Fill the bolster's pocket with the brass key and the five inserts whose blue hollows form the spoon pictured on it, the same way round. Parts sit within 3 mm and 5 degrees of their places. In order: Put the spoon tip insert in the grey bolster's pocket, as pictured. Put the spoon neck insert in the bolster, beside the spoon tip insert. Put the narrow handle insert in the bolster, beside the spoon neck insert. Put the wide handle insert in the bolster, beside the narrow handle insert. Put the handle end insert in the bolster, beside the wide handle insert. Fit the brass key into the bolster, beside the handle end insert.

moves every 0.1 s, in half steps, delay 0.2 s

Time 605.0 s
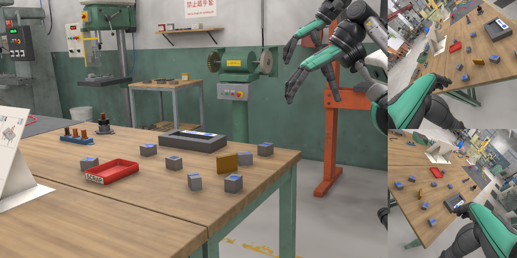C514 R592525566500600500402500520096t515488623i521606624m504606625r487607622l472604602e652524621 L574542485499600501598501479096t515512623i521394624m504394625r487393622l472396602e618545414

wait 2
R500502500
Re505492505 L500502500e507492495
Re509486509 Le509486491
R500498500e511480510 Le514482488
Re510480512 Le514482488
Re512476512 L500504500e516478486
Re516472513 Le520472487
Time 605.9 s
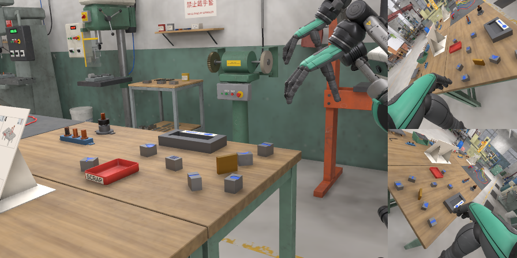C514 R592525566500600500402500520096t515488623i521606624m504606625r487607622l472604602e653522623 L574542485499600501598501479096t515512623i521394624m504394625r487393622l472396602e619543413

R500504500e516470513 Le521470485
Re516468513 Le521468485
Re518464513 Le523466485
Re519464511 Le522464487
Re517466511 Le522466487
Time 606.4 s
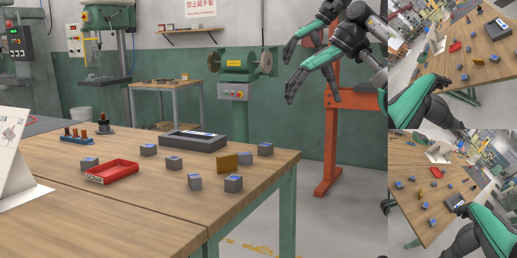C514 R592525566500600500402500520096t515488623i521606624m504606625r487607622l472604602e657515626 L574542485500600500598501479096t515512623i521394624m504394625r487393622l472396602e624536410

Re515466508 Le520464489
R500500500e515466508 Le520466489
Re515466506 Le518466491
Re513468506 Le517468493
R502500500e511470506 Le515468492
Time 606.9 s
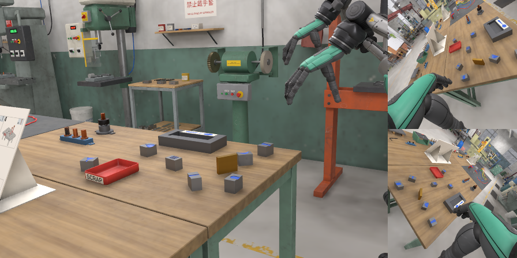C514 R592525566501600500402501520096t515488623i521606624m504606625r487607622l472604602e661506628 L574542485500600501598501479096t515512623i521394624m504394625r487393622l472396602e629527407

Re511468506 L502498498e515468492
Re512464504 Le515464492
Re510468503 Le513466494
Re508474503 Le509474495
R500498500
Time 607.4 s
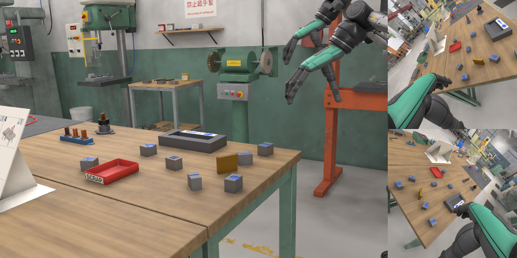C514 R592525566501600500402501520096t515488623i521606624m504606625r487607622l472604602e664498629 L574542485500600501598500479096t515512623i521394624m504394625r487393622l472396602e633519405

Re504486501 Le504486499
L498498500
hold
hold
L502498500
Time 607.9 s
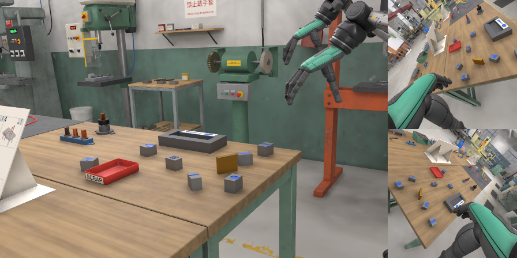C514 R592525566501600500402501520096t515488623i521606624m504606625r487607622l472604602e665493629 L574542485499600501598501479096t515512623i521394624m504394625r487393622l472396602e635514404

hold
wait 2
B500499501
B501495504
B503489508
B505482513
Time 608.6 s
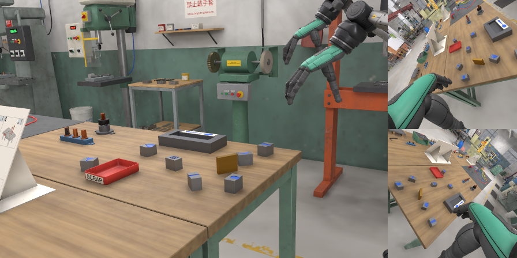C514 R592525566501600500402501520096t515488623i521606624m504606625r487607622l472604602e665493630 L574542485500600501598501480096t515512623i521394624m504394625r487393622l472396602e635514404

B506476518
B508471522
B510466526
B511460530
B512455534
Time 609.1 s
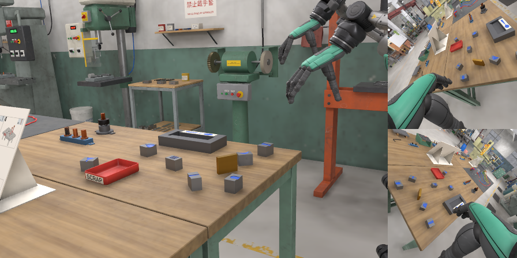C514 R589525571501600500401501515096t515488623i521606624m504606625r487607622l472604602e659493637 L576542489499600501599501485096t515512623i521394624m504394625r487393622l472396602e640514411

B514451537
B516447541
B517442544
B518438547
B519435549
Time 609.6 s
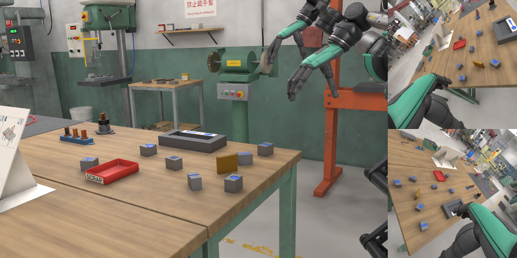C514 R581525582501600500400501502096t515488623i521606624m504606625r487607622l472604602e643493656 L578542499499600501600501498096t515512623i521394624m504394625r487393622l472396602e651514429

B521432552
B522429554
B522427556
B522426557
B523425558
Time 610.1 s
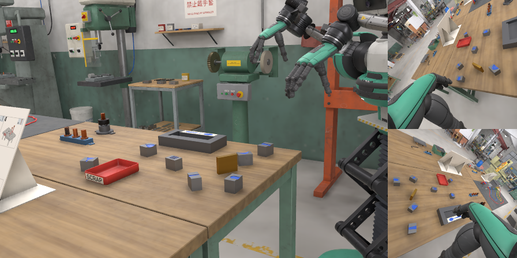C514 R567525595500600500401500484096t515488623i521606624m504606625r487607622l472604602e615493679 L579542513499600500599501516096t515512623i521394624m504394625r487393622l472396602e663514456

B524423559
R498500500 B524423559
B524423559
B524424558
B523424558
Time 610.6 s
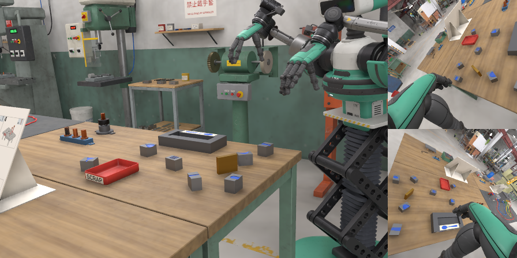C514 R548525608500600500407501464096t515488623i521606624m504606625r487607622l472604602e579493699 L577542529499600500594501535096t515512623i521394624m504394625r487393622l472396602e670514490

B522426557
B522428555
B521430553
B520432551
B519435549
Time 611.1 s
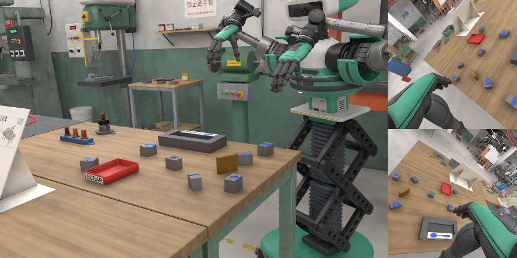C514 R528525616500600500415501447096t515488623i521606624m504606625r487607622l472604602e540493711 L571542545499600500585501553096t515512623i521394624m504394625r487393622l472396602e671514525

B518439547
B517443544
B515448540
B514452536
B512457533
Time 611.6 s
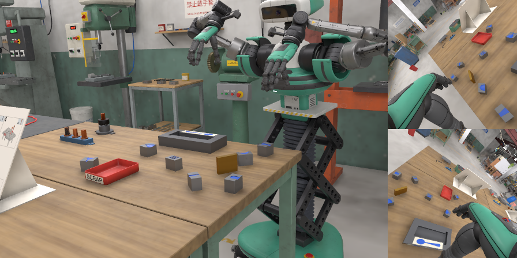C514 R510525619501600500425501434096t515488623i521606624m504606625r487607622l472604602e506493715 L565542556499600500575501566096t515512623i521394624m504394625r487393622l472396602e666514554

B511461530
B509467525
B508472521
B506478517
B504483513
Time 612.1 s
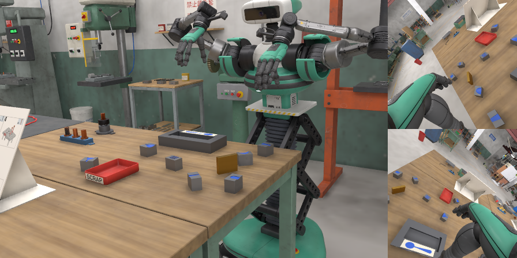C514 R499525620501600500433501426096t515488623i521606624m504606625r487607622l472604602e483493714 L559542563499600500568501574096t515512623i521394624m504394625r487393622l472396602e660514572

B502490507
hold
hold
hold
hold
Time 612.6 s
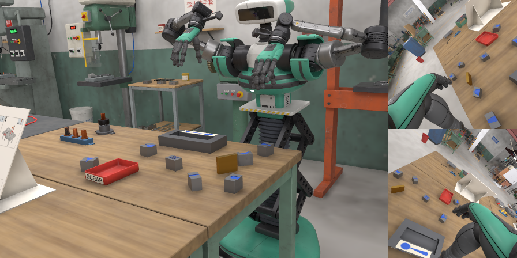C514 R495525620501600500435501424096t515488623i521606624m504606625r487607622l472604602e475493714 L557542565499600500565501576096t515512623i521394624m504394625r487393622l472396602e658514578

hold
hold
hold
Li501500500r500508501l500501501
Li502500500m501500500r500538496l502520507
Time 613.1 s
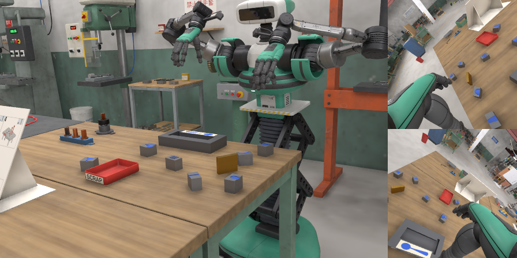C514 R495525619500600500435501424096t515488623i521606624m504606625r487607622l472604602e475493714 L558542564499600500565501576096t515512623i521394624m504394625r487393622l472396602e658514578

Li502500500m502500500r502562471l505552498
Lr502552451l507561471
Lr503524453l505539452
Lr501504474l502512465
Ll500499484
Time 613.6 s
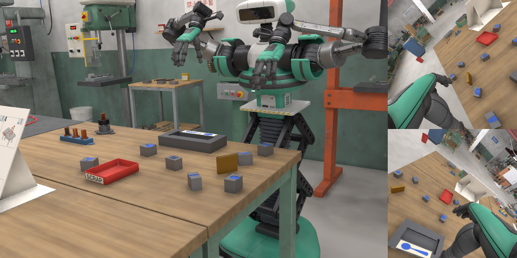C514 R496525619500600500435501424096t515488623i521606624m504606625r487607622l472604602e475493714 L558542564499600500565501576096t515512623i523394624m506394625r490459582l478458587e658514578

Ll501500497
Ll501500498
Ri501500500r500492501l500499501 Ll500500498
Ri502500500m501500500r500462496l502480507 Ll500500499
Rm502500500r502438471l505448498 Ll500499499
Ri502500500m502500500r503449450l507439471
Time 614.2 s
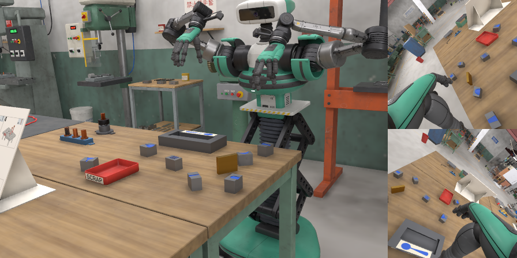C514 R496525619500600500435501424096t515488623i521606624m504606625r487605622l472604602e475493714 L558542564499600500565501576096t515512623i523394624m506394625r490460567l479462561e658514578

Rr503477452l505461452
Rl502488465
Rr500500492l500501484
Rr500500498
R498494500t500505501i500492501m500494500l500501497 L498496500500502500500t500495501i500508501m500506500
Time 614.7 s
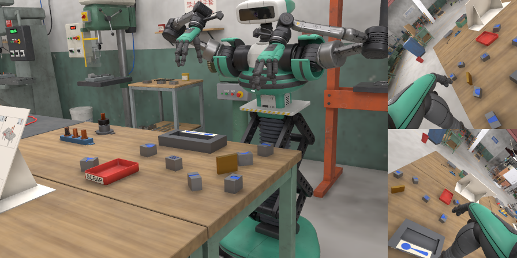C514 R496525619500600500435501424096t515488623i524605624m506606625r490541568l479538565e475493714 L558542564499600500565501576096t515512623i523394624m506394625r490460567l479461560e658514578

R492484497t500511501m500489500 L496492497500504500500t500489501m500511500
R479486489t500508501i500494500m500489500 L487502492500512500500t500492501i501507500m500511500
R463504478500502500500t500506500i500495500m500495500 L476524486500524500500t500494500i501505500m500505500
R448536470t500505501i500497501 L467554481500534500500t500495501i500503501m500502500r500500499
R439568464500502500500t500518501i499491501m500492500r500500498l501500498 L461582476500538500500t500482501i499508501m500508500r500500498l500500498
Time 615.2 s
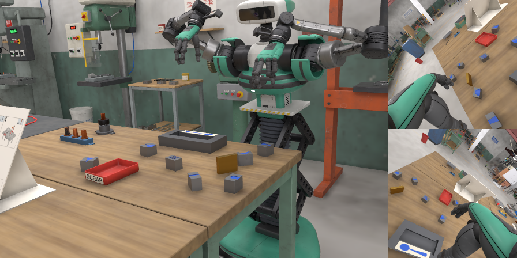C514 R494523618500600500435500424085t515497624i524597625m506596625r490540566l478539560e475493713 L557541564499600500568501573084t515503624i523403625m506404625r490460567l479461560e657514578

R435592464500502500500t500505500i500497500m500497500r500500499l501500500e483536489 L459600476500540500500t500495500i500503500m500503500r500500499l500500499
R435606464500504502500t500513500i500493500m500493500r500500498l500500498e484538487 L459608476500542500500t500488500i500507500m500506500r500499498l500500498
R437608464t500491499i500504499m500503500r500500501l500500501e484540483 L461608478500542502500t500509499i500496499m500496500r500500501l500500501
R437608464e485542479 L461608476500540502500
R437608464498502500500e489536478 L463604478500540502500
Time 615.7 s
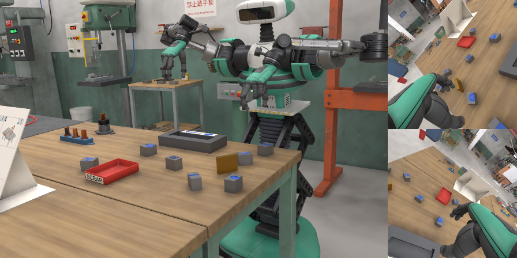C514 R479539610501600501433501425065t515509625i524589626m506590625r490540565l479539559e472500710 L547561558500600500588500548065t515491625i524411626m506410625r490460565l478461558e653519575

R436610466 L463600478500538500500e452522481
R437610464498504502500 L470582483500530500500e462516486
R437608464 L480550487500520502500
R438604466 L491524495
R442602469500502500500
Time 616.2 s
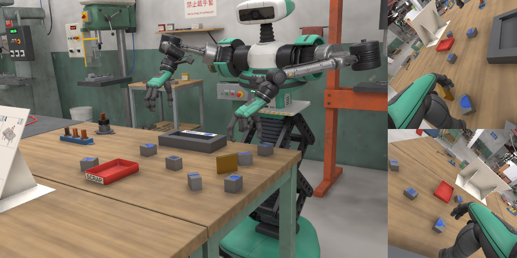C514 R463567601501600501432501427077t515501624i523593625m506593625r490540566l479539560e469510703 L538586553501600501598499517078t515499624i523407625m506406625r490460566l478461559e643524571

R453580475
R471552481498502502500
R485524490
hold
hold
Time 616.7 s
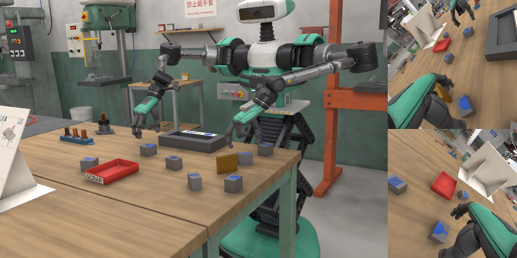C514 R451588593501600501431501428078t515500624i523593625m506593625r490540566l479539560e469520694 L537589552500600500599500513078t515500624i523407625m506406625r490460566l478461559e642525570

hold
hold
L500508502t500497500i500504500m500503500
L501516504500502500500t500495500i500506500m500505500
L501526506t500495500i500506500
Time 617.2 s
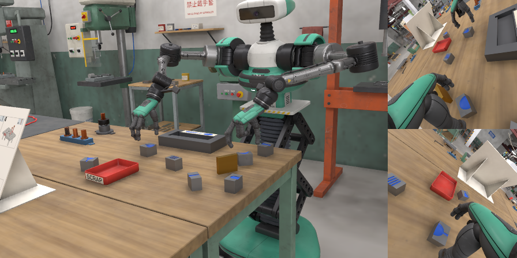C514 R450589593500600500430500428078t515500624i523593625m506593625r490540566l479539560e469520694 L537589552500600500599500514077t515499624i523407625m506406625r490460566l478461559e642525570

L501530504t500495500i500506500m500505500
L501532504t500495500i500506500m500505500
L502530502t500495500i500506500m500505500
L500524502t500495500i500505500m500505500
L500518500t500496500i500505500m501505500
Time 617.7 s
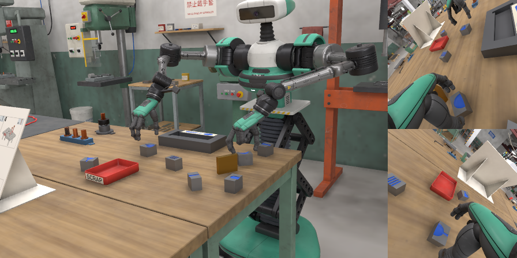C514 R450589593500600500430500428078t515500624i523593625m506593625r490540566l479539560e469520694 L537596553500600500599500513061t515492624i523417625m506415625r490460566l478461559e641527570

L500510500t500496500i500505500m501505500
L500506500t500496500i500505500m500505500
L500504500t500496500i501500500m500505500
L502504500t500501500i500499500m500505500
L502504500t500499500i500501500m500501500
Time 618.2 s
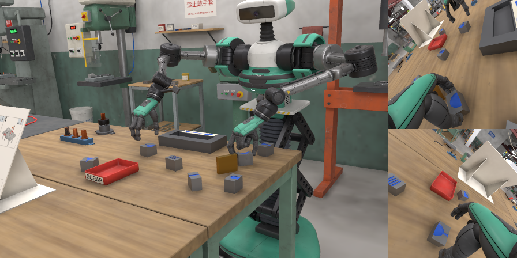C514 R450589593500600500430500428078t515500624i523593625m506593625r490540566l479539560e469520694 L537599553500600500599500513048t515486624i523423625m506422625r490460566l478461559e640528570

Lt501482497i499509499m500508498r500499498l501500499
Lt502466492i499517497m499516495r500500497l501500497
Lt504456485i498522495m499522492r500500497
Li498522494r500500497l501500497
L500494500t504456484i498524494m499524492r500500497
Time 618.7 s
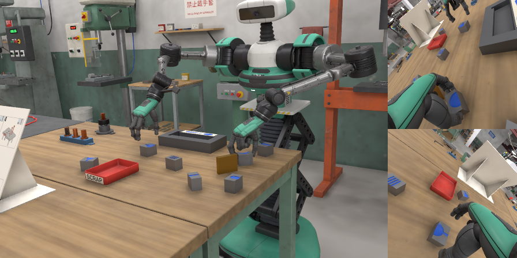C514 R450589593500600500430500428078t515500624i523593625m506593625r490540566l479539560e469520694 L537600553500600500599500513044t515483624i524424625m506424625r490460564l479461557e640529570

L500486502r500500497l500500498
L490464515498492498500r500500497l500500498
L474430536498482498500e488464498
L453412568501470496500t505455483r500499498l500499498
L437414594501458494500
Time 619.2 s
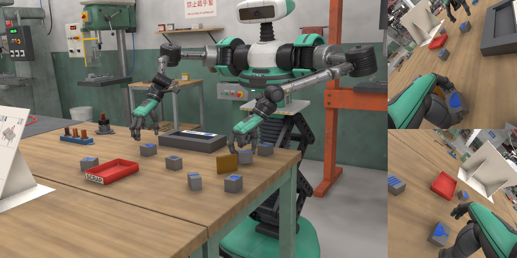C514 R450589593500600500430500428078t515500624i523593625m506593625r490540566l479539560e469521694 L536596554501600500599499516043t515484625i524425625m506425625r490460559l479461554e641528570

L426438610501450492500
L422464613503448492500r499499498l500499499e383462496
L424486614505446493500e366472506
L424494614505446495500e358478519
L426496612505448497500r500498499l500499499e357482533
